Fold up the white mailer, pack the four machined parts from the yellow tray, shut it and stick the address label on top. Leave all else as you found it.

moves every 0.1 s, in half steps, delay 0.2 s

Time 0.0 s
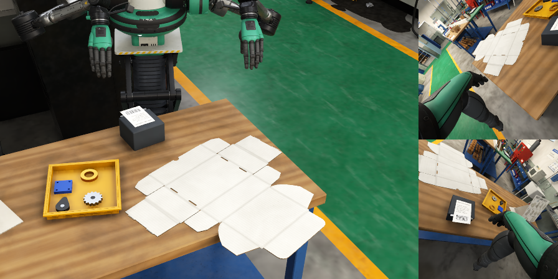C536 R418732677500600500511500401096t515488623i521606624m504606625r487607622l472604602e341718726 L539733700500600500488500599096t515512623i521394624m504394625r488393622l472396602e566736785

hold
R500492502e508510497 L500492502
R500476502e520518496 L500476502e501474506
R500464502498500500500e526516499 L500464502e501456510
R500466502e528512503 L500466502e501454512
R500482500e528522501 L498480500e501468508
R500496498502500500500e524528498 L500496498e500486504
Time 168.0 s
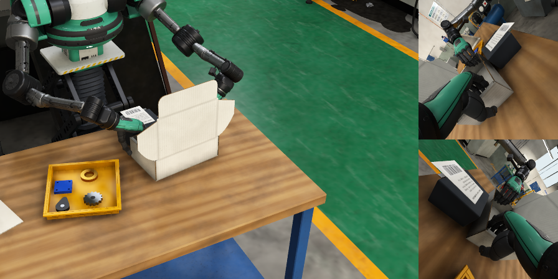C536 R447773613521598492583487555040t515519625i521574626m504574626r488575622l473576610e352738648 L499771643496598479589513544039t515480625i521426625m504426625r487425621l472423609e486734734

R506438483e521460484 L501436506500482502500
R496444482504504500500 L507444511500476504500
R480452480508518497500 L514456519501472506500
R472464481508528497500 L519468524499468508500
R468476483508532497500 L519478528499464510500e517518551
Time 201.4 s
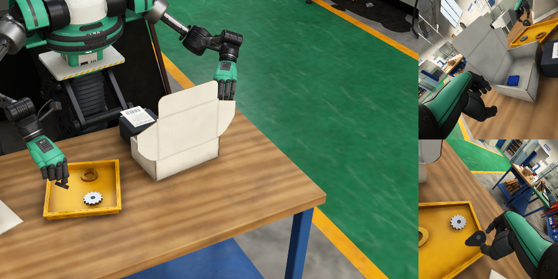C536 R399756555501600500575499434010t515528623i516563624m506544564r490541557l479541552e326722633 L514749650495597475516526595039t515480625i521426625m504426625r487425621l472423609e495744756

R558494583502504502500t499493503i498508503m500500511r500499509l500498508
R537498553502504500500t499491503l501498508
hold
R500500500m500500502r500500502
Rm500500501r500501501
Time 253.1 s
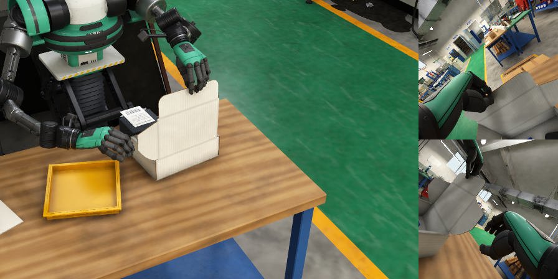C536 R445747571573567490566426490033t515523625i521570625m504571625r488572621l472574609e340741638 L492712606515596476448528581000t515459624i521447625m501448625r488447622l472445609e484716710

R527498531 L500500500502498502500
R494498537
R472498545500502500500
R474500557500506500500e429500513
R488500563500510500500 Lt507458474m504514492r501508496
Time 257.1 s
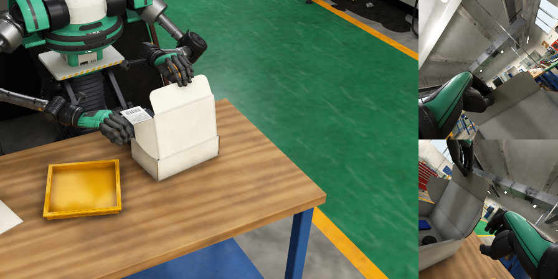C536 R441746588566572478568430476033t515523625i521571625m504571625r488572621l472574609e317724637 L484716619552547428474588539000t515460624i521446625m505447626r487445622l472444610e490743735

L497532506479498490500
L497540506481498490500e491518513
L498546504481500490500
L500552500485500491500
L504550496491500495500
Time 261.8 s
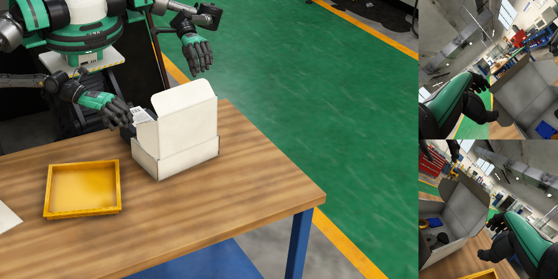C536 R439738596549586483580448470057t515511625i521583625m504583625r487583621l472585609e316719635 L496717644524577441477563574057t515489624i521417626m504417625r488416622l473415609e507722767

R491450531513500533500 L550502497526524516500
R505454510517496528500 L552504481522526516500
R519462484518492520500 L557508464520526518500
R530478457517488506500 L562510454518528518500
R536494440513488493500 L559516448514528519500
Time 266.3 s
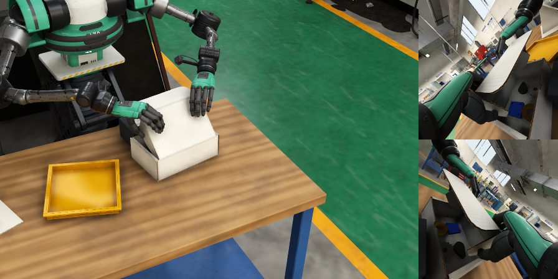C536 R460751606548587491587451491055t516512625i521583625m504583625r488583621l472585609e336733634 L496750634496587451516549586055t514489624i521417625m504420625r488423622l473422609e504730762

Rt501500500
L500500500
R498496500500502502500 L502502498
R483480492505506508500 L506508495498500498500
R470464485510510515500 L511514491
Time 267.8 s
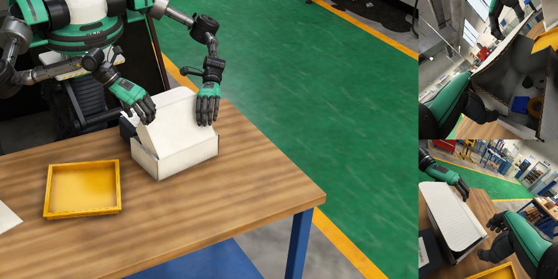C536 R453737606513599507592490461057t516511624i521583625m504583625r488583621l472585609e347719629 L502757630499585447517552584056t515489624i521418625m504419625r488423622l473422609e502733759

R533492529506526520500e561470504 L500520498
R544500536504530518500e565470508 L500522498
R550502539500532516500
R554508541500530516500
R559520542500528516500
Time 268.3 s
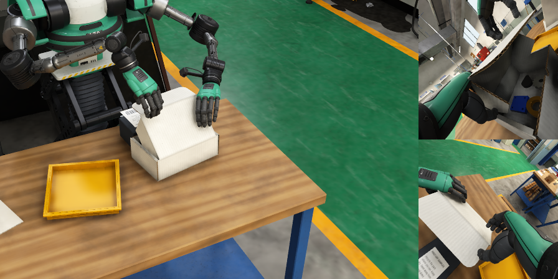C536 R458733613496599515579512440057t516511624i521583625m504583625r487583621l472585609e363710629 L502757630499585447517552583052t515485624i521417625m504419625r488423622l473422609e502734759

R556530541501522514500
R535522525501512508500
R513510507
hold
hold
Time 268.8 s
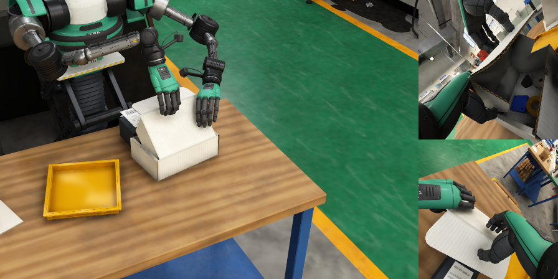C536 R472738625486597518559523423057t516511624i521583625m504583625r488583621l472585609e381707636 L502758630499585447517552583051t515484623i521416625m504419625r488423622l473422609e502734759

hold
R502500498
R502500496
R504502496
R504502496
hold
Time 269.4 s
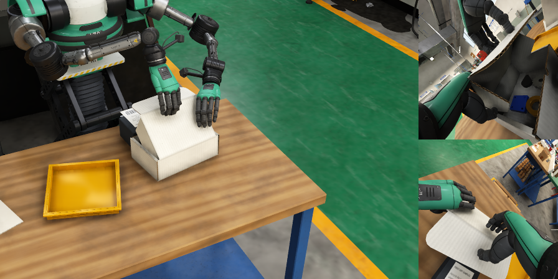C536 R472738625486597518559522423057t516511624i521583625m504583625r488583621l472585609e382707636 L502758630499585447517552583051t515484623i521416625m504419625r488423622l473422609e502734759

hold
R502510498498502498500
R502520496496502496500
R502526496496500496500
R504526496493500495500
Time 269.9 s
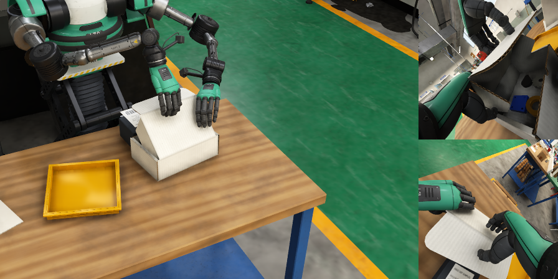C536 R472739625487598517559521422057t515510624i521583625m504583625r488583621l472585609e382708636 L502758630499585447517552583051t515483623i521416625m504419625r488423622l473422609e502734759

R503522494489500491500t499501500
R505518493482500486500
R505514491478500484500t499504501
R505516491478500484500
R505524489485500487500t500507501
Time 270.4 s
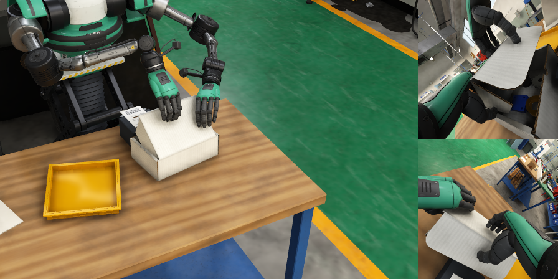C536 R473744624494600508560510421061t515507624i521583625m504583625r488583621l472585609e378712635 L502758630499585447517552584050t514483623i521417625m504419625r488423622l473422609e502734759

R507532489489500491500t500508500e486510497
R505534491489500491500t500510500
R500532496485500489500t500511500
R494534503480502486500t501511500 Lt501508501i500499500m500498500r500493500l500494500
R492532505478502484500t501511500 Lt501509501
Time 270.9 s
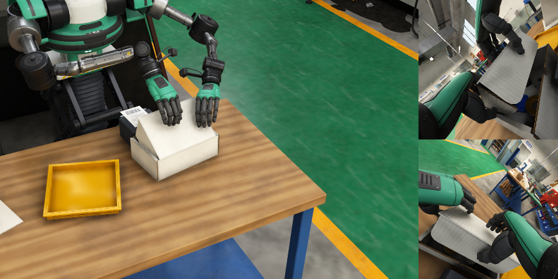C536 R474748623505600494561492421062t514506624i521583625m504583625r488583621l472585609e373715633 L502758631500585447517552584048t514483623i521419625m504419625r488423622l473422609e502734759

R493530509478500484500 Lt502512501m500498500l500494500
R493526509478500484500t501505500i500498500m500499500r500496500l500496500 Lt502513501
R496520504487500489500t501507500i500495500m500497500r500494500l500494500 Lt502514501
Rt501505500 Lt503515501
Rm500496500r500499500 Lt503516501
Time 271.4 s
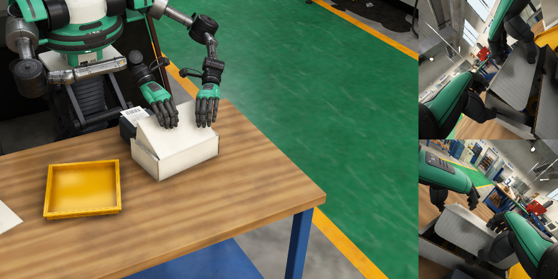C536 R472755625518595475558469424058t514510625i521584625m504584625r488582621l472584609e366721633 L502758630500585447517552584050t514483623i521418625m504417625r488417622l473415609e502734759

R502506496t501506500 Lt503517501
Rt500505500i500497500 Lt503517500
R500514498502498502500t500504500i500498500m500498500 Lt503518500
R498522502504498504500t500503500 Lt503519500
R495518509511500509500i500499500m500499500 Lt504520500
R491508513515500513500t500506500i500498500m500497500r500501500 Lt504521499
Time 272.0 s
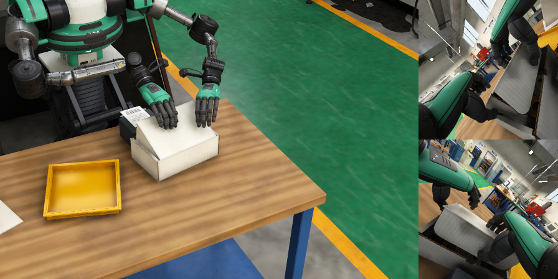C536 R472756625520594474558467425059t515509625i521582625m504583625r487579621l472579609e365722633 L502758630500585447518552583052t514484624i521418625m504417625r488417622l473415609e502734759

R489500515515500513500t500508500i500495500m500494499 Lt504522499
R490498519518500514500m500491499e506488497 L502518502t504522499
R491502515522500518500t501504500m500494499r500499500e512486499 L507504505
R495506511526500521500t500496500i500499500m500496500r500503500l500506500e518488502 L513488511t504523498
R497506506528500521500m500496500 L518478516
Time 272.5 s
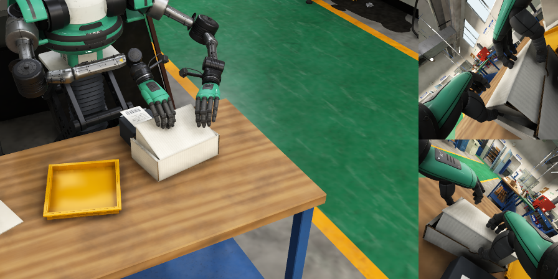C536 R469756629511598486560482422054t515515625i521583625m504586626r487581621l472579609e366721632 L501757630499585447518552583054t515486625i521418625m504417625r488417622l473415609e502734758

R498504504520500514500i500501500 L511486513
Rm500495500 L505490506t497494500
Lt497484501
Lt497483501
Rm500496499
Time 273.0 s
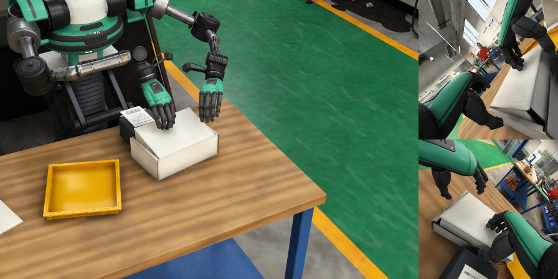C536 R468756631499600501561501421057t515511625i521583625m504584625r487583621l472585609e370719633 L504754632499585447517552584071t517504624i521418625m504417625r488417622l473415609e503732761

R500500500
hold
hold
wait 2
R498502502504500504500m500500501 L502494504
R496504502509500507500 L507488509
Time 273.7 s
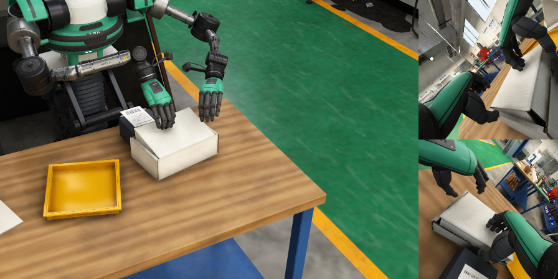C536 R468756631499600501561501421056t515511625i521583625m504581625r487583621l472585609e370719633 L504754632499585447517552584057t515490624i521418625m504417625r488417622l473415609e503732761

R495508507511500509500m500501501 L512482517
R493510509513500509500 L515478525
R493512509513500509500 L517476530
R493512509511500509500 L517478532
R495512507 L519478530
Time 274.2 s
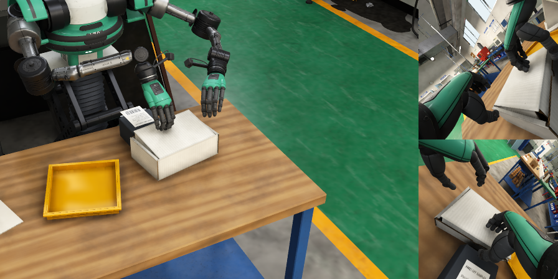C536 R467758632494599509561511421057t515511625i521583625m504583626r487583621l472585609e371719633 L506750636499585447517552584057t515490624i521418625m504417625r488417622l473415609e504730764

R496510504 L517480528
R496510504 L510488519
R496510504
R496510504
R496510502i500499500
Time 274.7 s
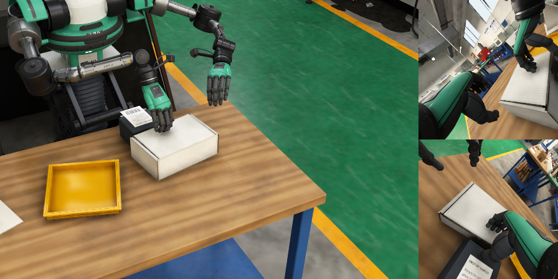C536 R466760634490599513560517422057t515511625i521583625m504583626r487583621l472585609e371720634 L511745643499585447517552584057t515490624i521418625m504417625r488417622l473415609e505727771

R496506502m500501500
Ri500498500
hold
Ri499497500
R498496500502498502500 L500500504502500500500
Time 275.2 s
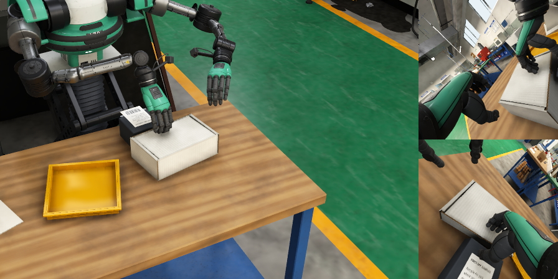C536 R465762634490599513560516422058t515511625i521584625m504583626r487583621l472585609e371721634 L510745643499585447517552584057t515490624i521418625m504417625r488417622l473415609e505727771

R493462495500496500500 L502504524512498501500
R484426485498492496500 L505508548520498504500
R467434471495480490500i500501500 L506508560524498504500
R451466455493472487500e417490476 L504510562526496503500
R444490447490468483500 L504512560528496503500
R444498445490468483500 L506510556526498503500
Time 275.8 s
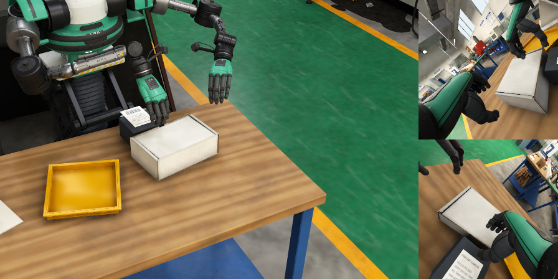C536 R461751631492599511567513427056t515511625i520582625m504583626r487583621l472585609e365717631 L512747652498591458515542590057t515490624i521418625m504417625r488417622l473415609e505723776

R444502445492468485500 L503506534516498502500
R446500447492468485500 L501502512
R446502447492468483500
R444502445490468483500
R444502447490466483500
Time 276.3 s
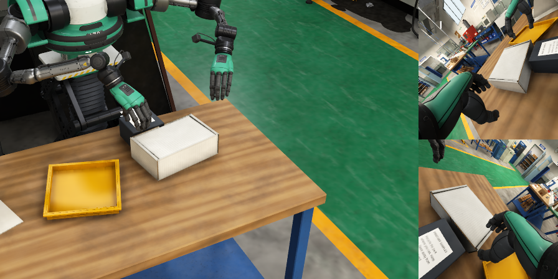C536 R447750616505600502586496450057t515511625i520583625m504583626r487583621l472585609e340719629 L512749664497597474512526596057t515490624i521418625m504417625r488417622l473415609e505718781

R444502447492466483500 L500498500
R444502445492468485500
R449502449490470485500e457494514
R469502467493482491500
R489500489498494496500
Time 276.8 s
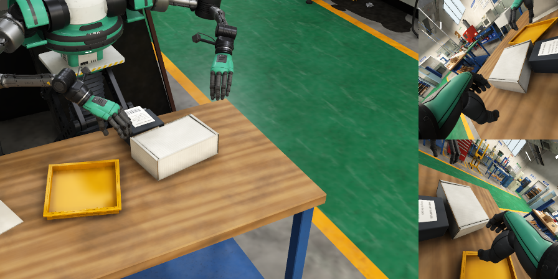C536 R433750602521598498596479479057t515511625i520583625m504583626r487583621l472585609e320719633 L512749664497597475512526596057t515490624i521418625m504417625r488417622l473415609e505718781

hold
hold
R500500500
hold
B499502497
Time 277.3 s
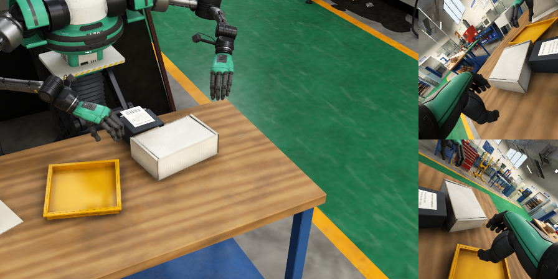C536 R429750597526597497596474488057t515511625i520583625m504583626r487583621l472585609e317718635 L513749664497597474512526596057t515490624i521418625m504417625r488417622l473415609e506718781

B496507488
B492516474
B488524461
B484531450
B482537441
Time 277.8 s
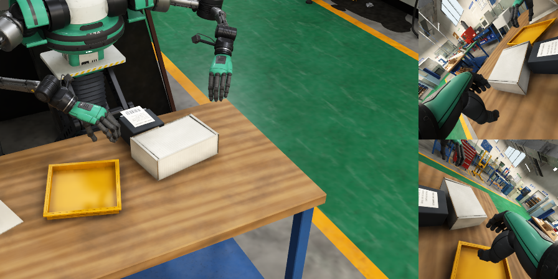C536 R426751598526597496595474485057t515511625i520583625m504583626r487583621l472585609e315718640 L511749662496597475514525596057t515490624i521418625m504417625r488417622l473415609e509718780

B480541433
B479543428
B479544427
B480544429
B481542433
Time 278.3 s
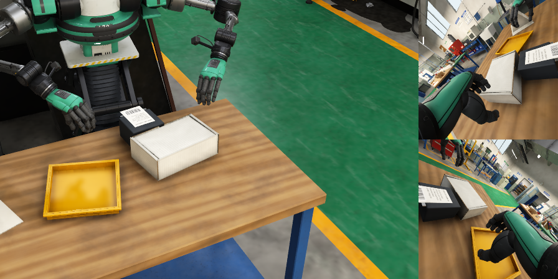C536 R403750613524597490589474463057t515511625i520583625m504583626r487583621l472585609e306718678 L502749655490597476537526589057t515490624i521418625m504417625r488417622l473415609e526718770

B482537439
B484531448
B488524460
B492517472
B495509485
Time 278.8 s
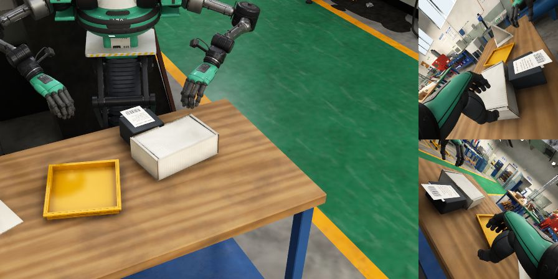C536 R386750632521597484578474443057t515511625i520583625m504583626r487583621l472585609e306718719 L492749649485597479557526578057t515490624i521418625m504417625r488417622l473415609e542718755

hold
hold
hold
hold
hold
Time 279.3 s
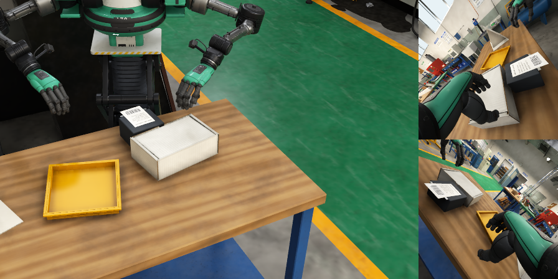C536 R382750637520597483575474439057t515511625i520583625m504583626r487583621l472585609e308718727 L489749648484597480561526575057t515490624i521418625m504417625r488417622l473415609e545718751

hold
hold
hold
R525506528489506491500t500503500i501497500m500496500r500497500l500497500
R554510555478512482500t500508500i501491500m500491500r500491500l500491500
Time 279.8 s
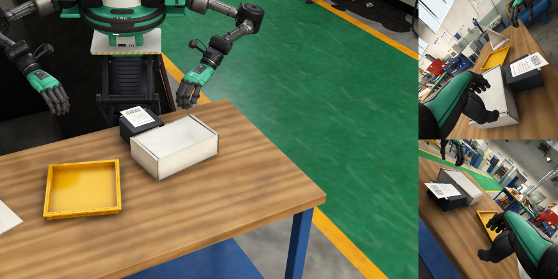C536 R382750637520597483575474439057t515511625i520583625m504583626r487583621l472585609e308718727 L489749648484597480561526575057t515490624i521418625m504417625r488417622l473415609e545718751

R563512568476514478500t500511500i500488500m500488500r500488500l500489500
R563510566476512476500t500511500i500489500m500493500r500489500l500490500
R562512562478510478500t500504500i500495500m500494500r500495500l500496500e496544539
R560512558478508480500t500503500i500497500r500497500l500497500e508572539
R558510557478510480500t501505498i500497499m500497499
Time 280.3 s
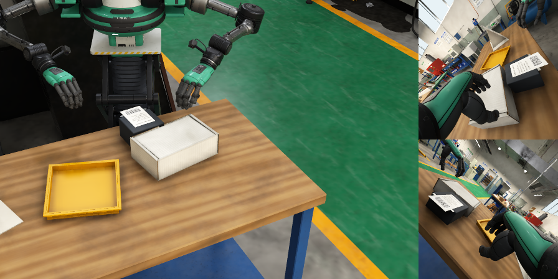C536 R395752648531588465563453439036t515521625i521571625m504572626r487572621l472574609e303719737 L489749648484597480561526575057t515490624i521418625m504417625r488417622l473415609e545718751

R560510560476512478500t500502500i500499500m500499500
R562512562476514476500t500501500
R563516564476514476500
R566518560474514479500
R571528547474514479500
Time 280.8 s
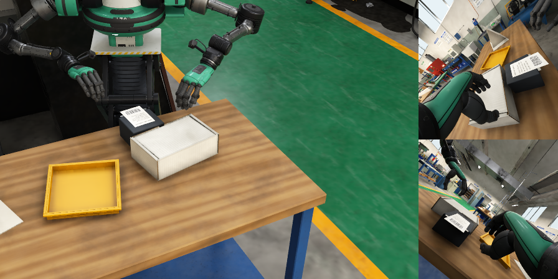C536 R412754664543571444546430446029t515525624i521568625m504569625r487569621l472572609e311746752 L489749648484597480561526575057t515490624i521418625m504417625r488417622l473415609e545718751

R573540523478512482500
R564556482489508491500
R552552455496502496500
R530530459
R513510473
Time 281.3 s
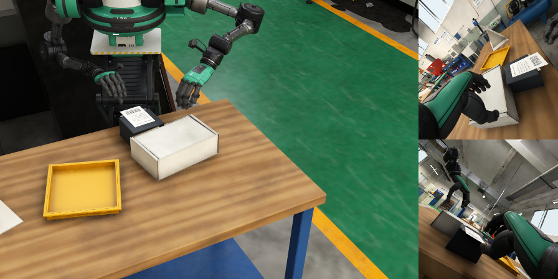C536 R431763672547551428528414457029t515525624i521569625m504569626r487569621l472572609e348771780 L489749649484597480561526575057t515490624i521418625m504417625r488417622l473415609e545718751

R510500483
R511500485
R512500483
R511502485
hold
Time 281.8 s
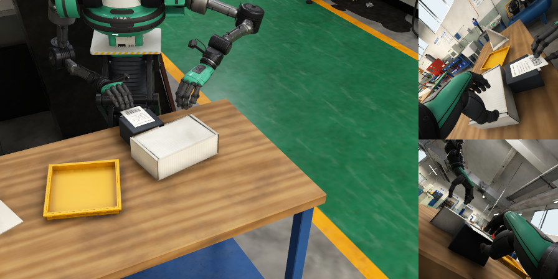C536 R436767664547550427527413458029t515525624i521569625m504569626r487569621l472572609e355774774 L488749648484597480561526575057t515490624i521418625m504417625r488417622l473415609e545718751

hold
hold
hold
hold
R498498502
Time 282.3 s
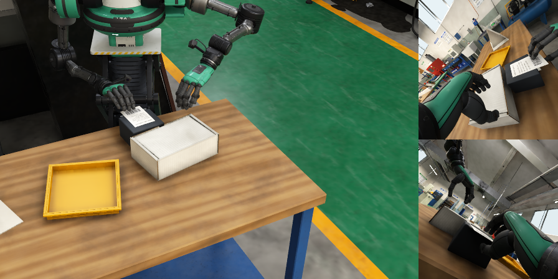C536 R437767662547550427527413458029t515525624i521569625m504569626r487569621l472572609e356774772 L489749648484597480561526575057t515490624i521418625m504417625r488417622l473415609e545718751

hold
hold
R500500502
hold
Rt500502500i500498500m500498500r500499500l500498500
Rt500505500i500495500m500494500r500496500l500495500
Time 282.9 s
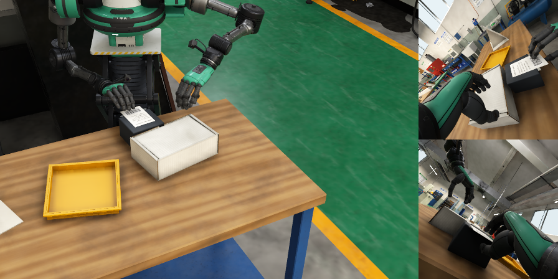C536 R437767662547550427527413458029t515525624i521569625m504569626r487569621l472572609e356774772 L489749648484597480561526575057t515490624i521418625m504417625r488417622l473415609e545718751

Rl500495500
Rt500505500i500495500m500494500r500496500l500495500
Rt500504500i500495500m500494500r500496500l500494500
Rt500504500i500495500m500494500r500496500l500494500
Rt500504500i500495500m500494500r500496500l500494500
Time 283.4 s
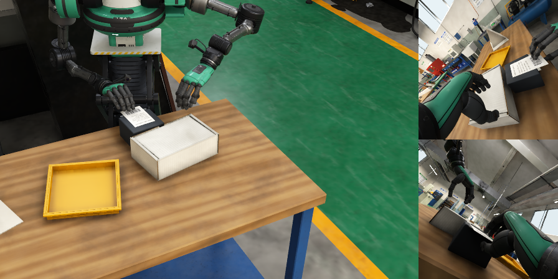C536 R437767662547550427527413458020t515529624i521564625m504564626r487566621l472567609e356774773 L489749648484597480561526575057t515490624i521418625m504417625r488417622l473415609e545718751

Rt500504500i500495500m500494500r500496500l500494500
Rt500505500i500495500m500494500r500496500l500494500
Rt500505500i500494500m500499499r500496500l500494500
Rt500505500i500494500r500495500
Rt500505500i500499500r500495500
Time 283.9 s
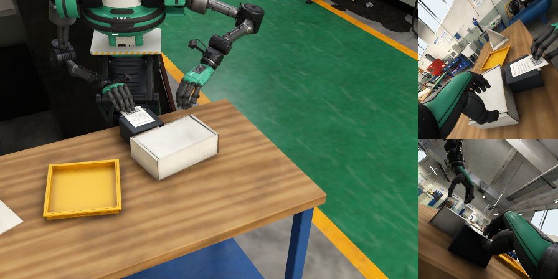C536 R437767662547550427527413458006t515535624i521556626m504556627r487559621l472557610e356774772 L489749648484597480561526575057t515490624i521418625m504417625r488417622l473415609e545718751

Rt500506500r500495500
Rt500505498i499494498m500498500r500492500l500496500
Rt500508497i499491497m500497499
Ri499490497m500496499r501498499
Rt501510497m500497499r501497499
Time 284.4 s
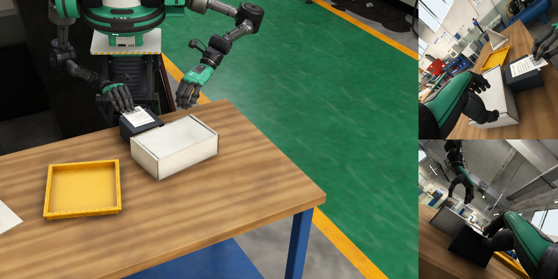C536 R437767663547550427527413458002t515539625i521556627m504556626r487553622l472553610e356774773 L488749648484597480561526575057t515490624i521418625m504417625r488417622l473415609e545718751

R500504498
Rr500498499
hold
Rr500497499
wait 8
R500500498
R500494496
R500490496i500493498r501496498
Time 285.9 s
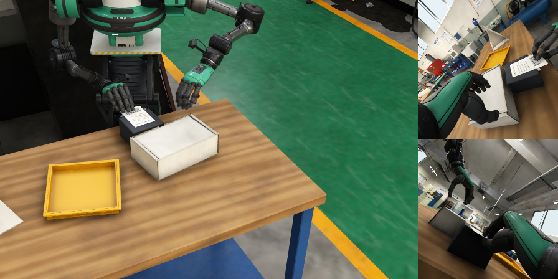C536 R437766663547550427527413459000t515539625i521553626m504554625r487551622l472549609e356774773 L489749648484597480561526575057t515490624i521418625m504417625r488417622l473415609e545718751

R500488496
R501482494
R503474492e485498473
R505472491e485496469
R505472491t500507498m500499500r500499499
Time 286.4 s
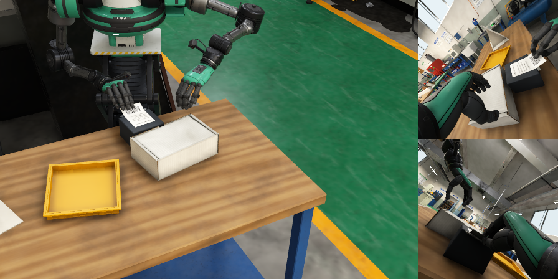C536 R438763662547550427527413458000t516540624i522551626m504553625r487550622l472549609e354774770 L489749648484597480561526575057t515490624i521418625m504417625r488417622l473415609e545718751

R505472491i499495498r500501501
R505472491m500498499r500501501
R505470491
R505470493
R502462498
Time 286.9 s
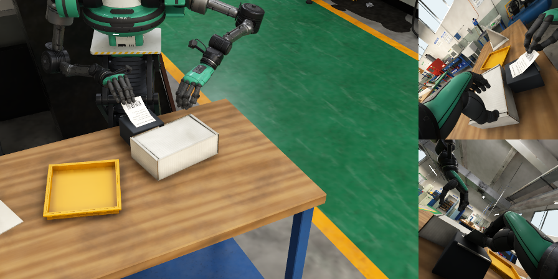C536 R439756660547550427527413458000t515541624i521552626m504553625r488549621l472549609e351773762 L489749648484597480561526575057t515490624i521418625m504417625r488417622l473415609e545718751

R498450500
R498442502
R500442502
R502442500
R504444496
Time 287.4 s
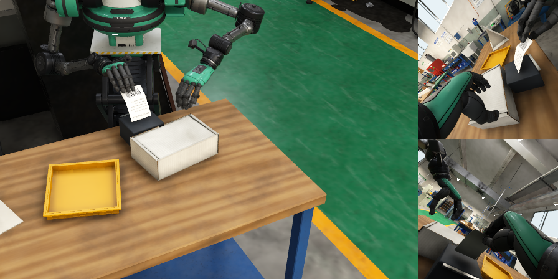C536 R439743659547550427527413458000t515541624i521552626m504553625r488548621l472549609e348771753 L489749648484597480561526575057t515490624i521418625m504417625r488417622l473415609e545718751

R504462496
hold
Rt500506498i500495499m501497499
hold
R502500498
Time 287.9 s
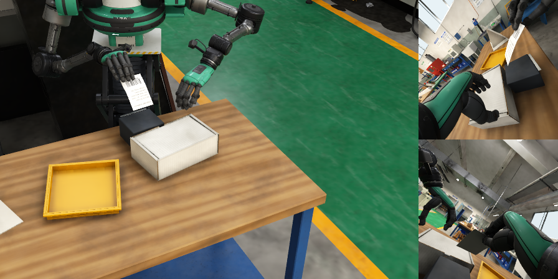C536 R440733658547550427527413458000t515541624i521552626m504553625r488548621l472549609e347768745 L489749648484597480561526575057t515490624i521418625m504417625r488417622l473415609e545718751

R522502476 L508498483508496495500
R547506447500498502500e539492452 L520498462517490488500
R561510430498496502500e550486441 L525496449521486486500
R563512427e557484444 L525498449523486486500
R561510430500498500500e561484450 L525496451523486486500
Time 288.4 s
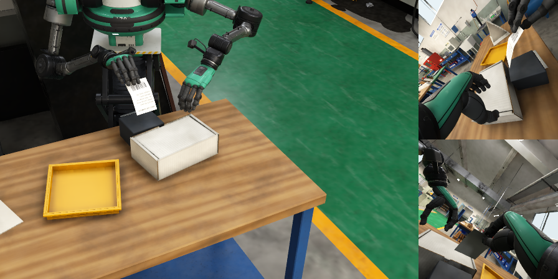C536 R446734651547550428528414458000t515541624i522552626m504553625r488549621l472549609e352768740 L492749643490599487558516580057t515490624i521418625m504417625r488417622l473415609e543719746

R562508432500498500500 L525494453521486484500
R562508432498496502500m500496498 L525494451521486484500
R562512432 L525496451521486484500
R552530441 L515498468515490488500
R538550456e552488495 L505498487
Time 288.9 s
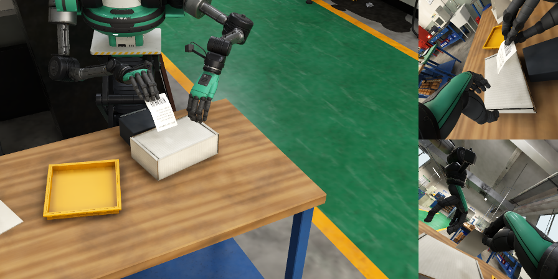C536 R463737631549550428531414460000t515541624i522552626m504553625r488549621l472549609e368762726 L499748631503600508548491587057t515490624i521418625m504417625r488417622l473415609e532718728

R518548480e526498503
R502532502498498500500
R493524509
R491520509500500500500
R493522509e495508513 L500500500
